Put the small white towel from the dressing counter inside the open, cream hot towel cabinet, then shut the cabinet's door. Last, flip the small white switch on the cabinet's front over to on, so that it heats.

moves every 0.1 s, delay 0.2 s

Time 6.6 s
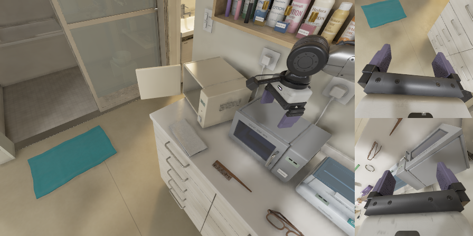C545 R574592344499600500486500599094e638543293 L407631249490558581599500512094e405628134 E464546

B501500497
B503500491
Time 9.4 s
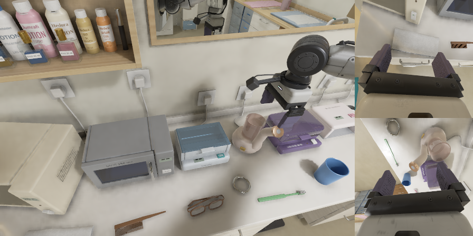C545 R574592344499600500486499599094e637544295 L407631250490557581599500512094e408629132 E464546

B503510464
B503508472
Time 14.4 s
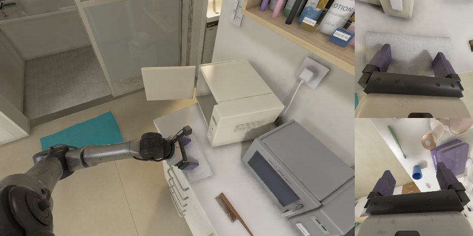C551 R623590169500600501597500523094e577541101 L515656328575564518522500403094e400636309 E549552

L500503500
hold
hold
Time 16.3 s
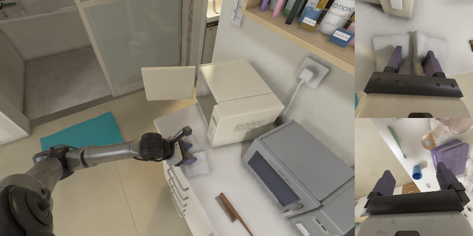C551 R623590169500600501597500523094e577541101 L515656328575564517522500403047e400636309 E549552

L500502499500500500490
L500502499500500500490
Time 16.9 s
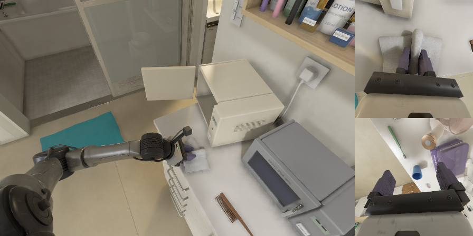C551 R623590169500600501597500523094e577541101 L515656328575564517522500403019e400636309 E549552

L499502499500500500492
L500503499500500501493
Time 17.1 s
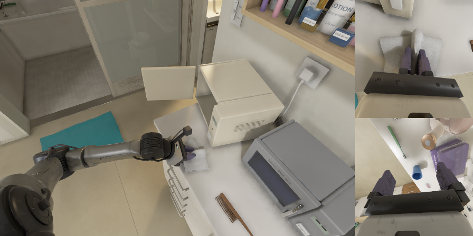C551 R623590169500600501597500523094e577541101 L515656328575564517522500403014e400636309 E549552

L500503499500500501494
L500503499500500500494
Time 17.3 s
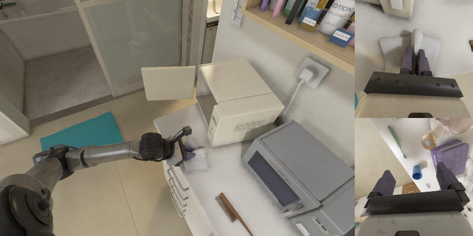C551 R623590169500600501597500523094e577541101 L515656328575564517522500403012e400636309 E549552

hold
hold
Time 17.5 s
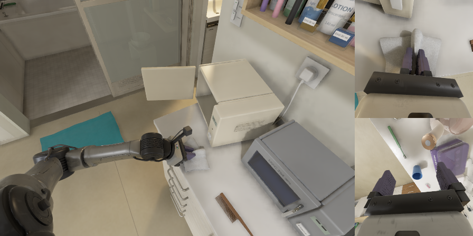C551 R623590169500600501597500523094e577541101 L515656328575564517522500403012e400636309 E549552

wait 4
L498490499
L495480500
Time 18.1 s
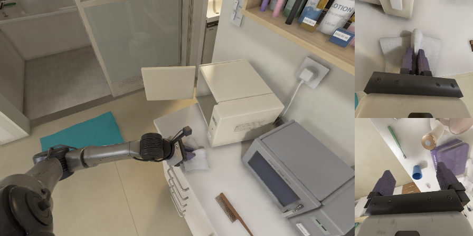C551 R623590169500600501597500523094e577541101 L515656328575564518522500403012e400637309 E549552

L494475508500501497500
L495476518500502492500
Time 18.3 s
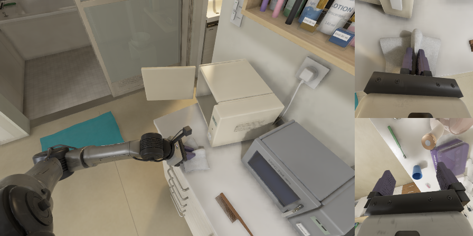C551 R623590169500600501597500523094e577541101 L515654328575564517523500403012e400636309 E549552

L496480529501504487500
L496484537502505484500
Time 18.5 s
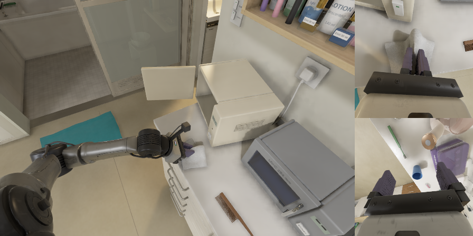C551 R623590169500600501597500523094e577541101 L514649329576563517522500402012e398633311 E549552

L496486540502506483500
L496486539502506483500e488452528
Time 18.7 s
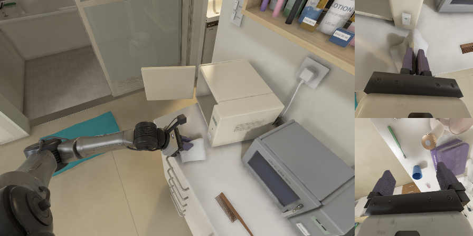C551 R623590169500600501597500523094e577541101 L513645335581556516520499402012e395629314 E549552

L496489534502504486500e493457525
L496491528502502489500e498482510
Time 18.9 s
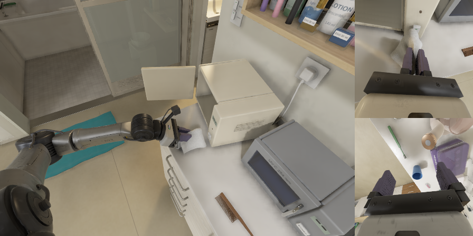C551 R623590169500600501597500523094e577541101 L512642343588546513515498401012e392622317 E549552

L498494521501502491500e503514493
L498494520501503491500
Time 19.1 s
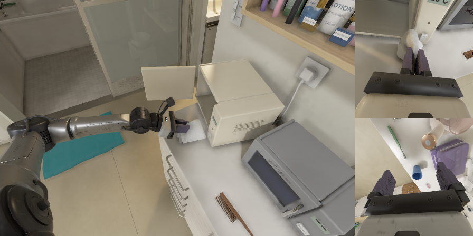C551 R622590169500600501597500523094e577541101 L511639351593536511512498401012e390612323 E549552

L497492527501504488500
L496488535502505485500
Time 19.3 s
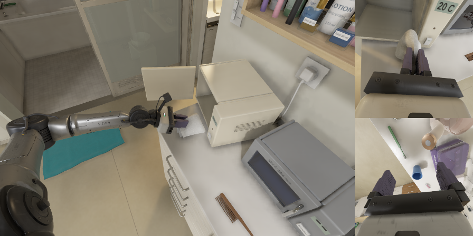C551 R622590169500600501597500523094e577541101 L510638356595530510511498401011e391614322 E549552

L496489533502505485500
L496490527502504487500
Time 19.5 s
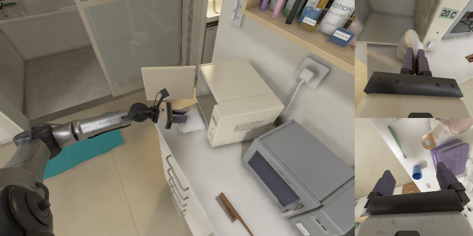C551 R622590169500600501597500523094e577541101 L510636361597522508508498400011e394623317 E549552

L498494516501503493500
L500498506
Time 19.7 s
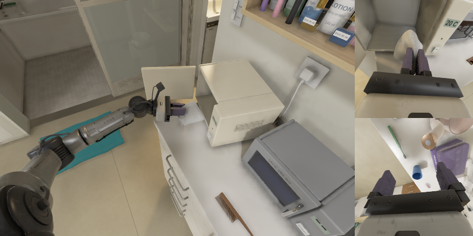C551 R623590169500600501597500523094e577541101 L509634369599511504505499400011e400632314 E549552

hold
L500501500500500500500
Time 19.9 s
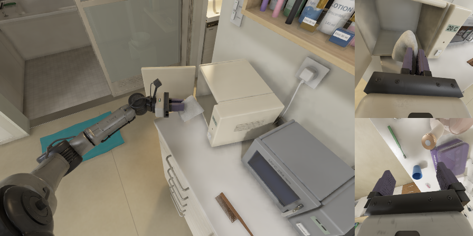C551 R623590169500600500597500523094e577541101 L508633373600504502502499400011e405635313 E549552

hold
L500500500
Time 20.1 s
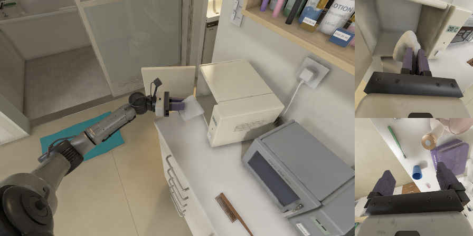C551 R623590169500600501597500523094e577541101 L508632373600505502502499400011e405635313 E549552

hold
hold
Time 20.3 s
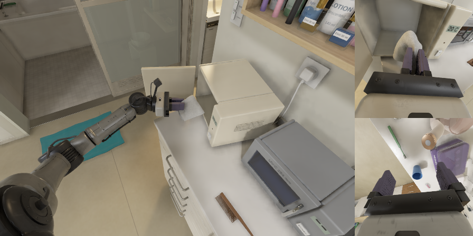C551 R623590169500600500597500523094e577541101 L508633373600504502503499400011e405635313 E549552

hold
hold
